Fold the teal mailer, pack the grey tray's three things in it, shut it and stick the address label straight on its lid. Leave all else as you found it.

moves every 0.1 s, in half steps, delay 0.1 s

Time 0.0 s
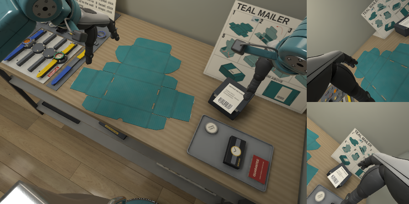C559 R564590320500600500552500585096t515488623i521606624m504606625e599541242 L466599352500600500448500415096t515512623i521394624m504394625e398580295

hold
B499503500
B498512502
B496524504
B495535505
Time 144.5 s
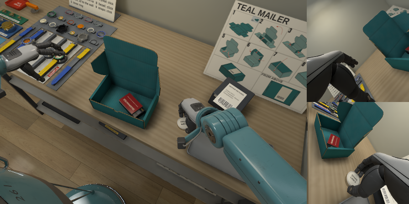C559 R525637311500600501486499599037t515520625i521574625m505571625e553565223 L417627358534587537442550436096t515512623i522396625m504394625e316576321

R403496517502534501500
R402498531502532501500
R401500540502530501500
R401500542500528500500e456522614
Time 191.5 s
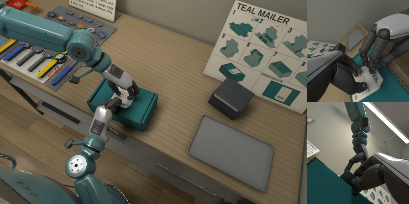C559 R472642330535547581520412542000t515540624i521552625m504554625e491638219 L478644341503600506404501528027t514475624i521434625m504433625e388570345

Rt500498500i500503500m500503500 Lt502496500i500496501
Rt500498500i500504500m500504500 Lt502495500
Rt500494500i500506500m500505501
Rt500493499 Lt503495499
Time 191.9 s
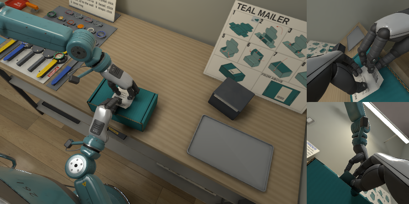C559 R472642330535547581520412542005t515537625i521557625m504558625e491638219 L478643341503600507404501528026t514474625i521433625m504433625e388570345

Rt500493499i500504500
Li500496500
R501500503m500501500
R501498503
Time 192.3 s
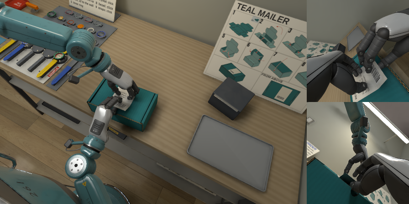C559 R472642330535547581520412542014t515531624i521560625m504560625e491638219 L478644341503600506404501528027t515474624i521433625m504433625e388570345

R502496501t501499501 Lt503495500
R502496501t501500501 Lt502495499i500499500m500501499
Rt501502501 Lt501491498i500504499m500503499
R501498498t501503500 Lt502486497i500508499m500505499
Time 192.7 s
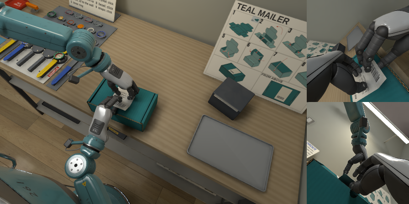C559 R472641330535547581520412543016t515530625i521560625m504561625e491638218 L478644341502600507404500528026t515474624i521432624m504434625e388570345

R498500493 Lt502482496i500510498m500505499
R497500490t500504499 Lt502481495i499509498m500504499
R494498487 Lt502485497i500504499m500501500
R490498486499500502500t502505499 Lt500495500i500499501m500498501
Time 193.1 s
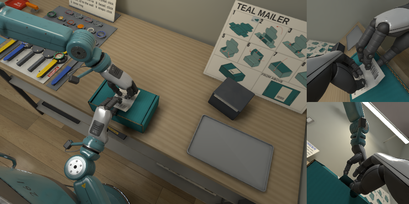C559 R472641328535547581520412543016t514529625i521560625m504561625e491638217 L478644341502600506404500528005t516462621i521443622m505440623e388570345

R486496478t502506499 Lt500503502i500495503m500498502
R482494466t502505499 Lt499505502i500494502
R488498466t501500500 Lt499507502i500493502m500498501
R491498471t500499500 Lt499508502i500492502m500497501
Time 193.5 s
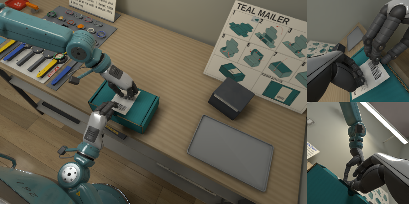C559 R469640322535547581521412543011t516534624i521560625m504561625e490638212 L478644341503600506404501528005t517461621i521443622m505440623e388571345

R494498481
Lt499509503i500492503
R500502500 Lm500496502
hold
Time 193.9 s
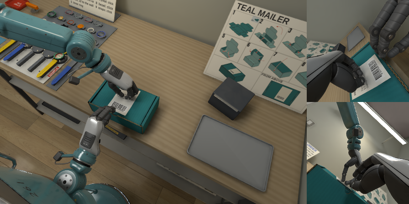C559 R468639319535547581521412543012t516533624i521560625m504561625e490638210 L479644341503600506404501528006t517462621i521443622m505439623e388571345

Lt499509503
Li501491503
hold
R502502505 Lt498510503
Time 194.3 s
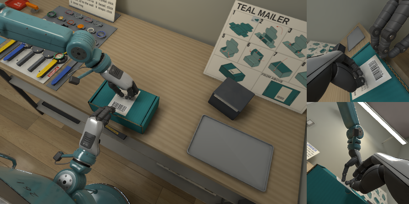C559 R468640319535547581521412543012t516533624i521560625m504561625e490638210 L479644341503600506404502528006t517462622i521443623m505439624e388571345

hold
R502502505
hold
hold
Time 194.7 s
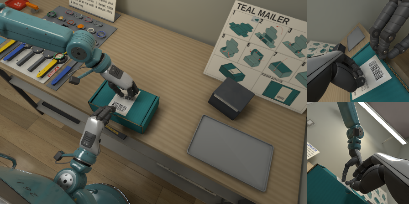C559 R468640320535547581521412543012t516533624i521560625m504561625e490638210 L479644341504600506404502528007t517462622i521442623m505439624e388571345

hold
R522496491496498501500t499494500i500506500m500506500 L495518502
R546492478493496502500t499488500i500512500m500512500 L496510501t498511503i500490503m499495502
R575486463488492504500t500483500i500516500m500515500 L494496498t498513502i500489502m499493501
R593480452483490505500t500482500i500518500m500517500e592468437 L493482489t499512502m500493501
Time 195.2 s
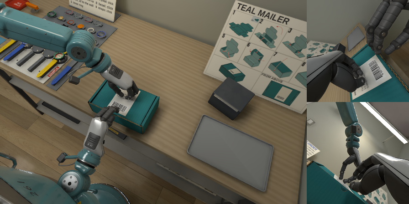C559 R474639316532551580521414546027t515526624i521568625m504568625e497636204 L478644341503600506404501528014t516467623i521438624m504436625e387570345

R601476448482490504500t500486500i500513500m500513500e605454437 L490476469502504501500t500507501i500493501m500496500
R599476446482490504500i500508500e610438441 L486482450500506500500i500498500
R599476446482490504500e617420445 L484502450500506500500t500501500
R596478449482492504500e616402452 L485518459500506500500e499494502
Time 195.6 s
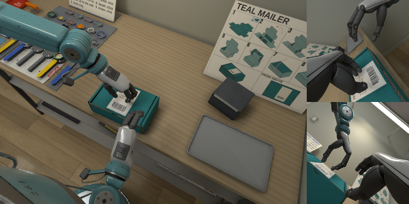C559 R495634305524562574519422559058t515510624i521584625m504583625e521623191 L476640333503600506405501531031t515476625i521430625m504431625e386566346

R583480457483494505500 L492526476
R564486467489494502500 L499526491
R536494483 L499520497
R512498496497500501500 L498514499t500499500
